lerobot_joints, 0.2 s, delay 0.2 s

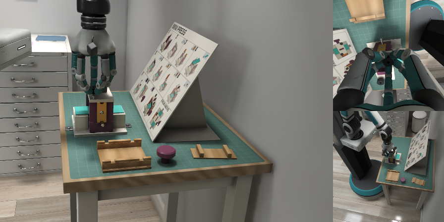R joints -1 5 139 0 36 -136, 399 7 134, 0 0 -100, -73 68 0, 20, tips 0 -18 146, 16 -5 146, 10 14 146, -11 15 146, -17 -6 146. Torso joints 654. Base. Camera 593 -854 411, -1 94 -35, 100 3 7
{"j1.pos": -0.9, "j2.pos": 4.7, "j3.pos": 139.1, "j4.pos": 0.2, "j5.pos": 36.2, "j6.pos": -136.3, "grip.pos": 13, "thumb_x.pos": 0.0, "thumb_y.pos": -17.9, "thumb_z.pos": 146.2, "index_x.pos": 16.0, "index_y.pos": -5.2, "index_z.pos": 145.8, "middle_x.pos": 9.7, "middle_y.pos": 14.4, "middle_z.pos": 146.4, "ring_x.pos": -10.9, "ring_y.pos": 15.0, "ring_z.pos": 146.2, "little_x.pos": -17.0, "little_y.pos": -5.7, "little_z.pos": 146.4, "t1.pos": 653.6, "forward.pos": 0.0, "left.pos": 0.0, "turn_left.pos": 0.0}

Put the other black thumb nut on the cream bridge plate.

{"j1.pos": -0.9, "j2.pos": 5.8, "j3.pos": 139.0, "j4.pos": 0.0, "j5.pos": 35.4, "j6.pos": -151.5, "grip.pos": 3, "thumb_x.pos": 0.0, "thumb_y.pos": -7.8, "thumb_z.pos": 140.7, "index_x.pos": 4.1, "index_y.pos": -1.2, "index_z.pos": 139.8, "middle_x.pos": 2.7, "middle_y.pos": 0.4, "middle_z.pos": 138.4, "ring_x.pos": -3.4, "ring_y.pos": 1.3, "ring_z.pos": 138.2, "little_x.pos": -1.0, "little_y.pos": 0.3, "little_z.pos": 137.4, "t1.pos": 653.6, "forward.pos": 0.0, "left.pos": 0.0, "turn_left.pos": 0.0}
